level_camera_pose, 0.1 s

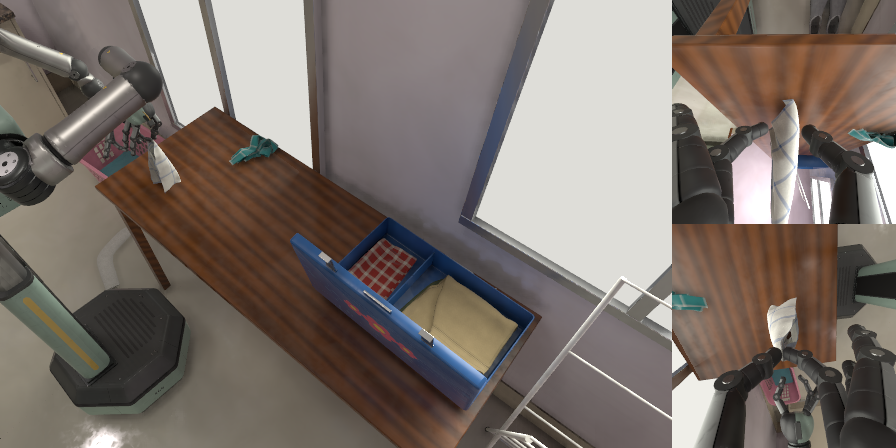R -626 1176 1242, 0 100 -1, -72 -1 -69, 0, tips 0 -11 145, 23 78 145, 0 6 147, -23 78 145. L -780 1346 1383, 44 79 -42, 71 -2 71, 38, tips 0 30 145, 23 -100 131, 0 -26 146, -23 -103 129. Base. Camera 1452, 0 80 60, 100 0 0
R343794560500600499428499431000t500500500i500500500m500500500r500500500 L305836596544579458571498571038t500500500i500500500m500500500r500500500 B500500500

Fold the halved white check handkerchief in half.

R343789561500600499429499430000t500515493m500478488r500501500 L304837595547576456569499572039i500497497m500498500
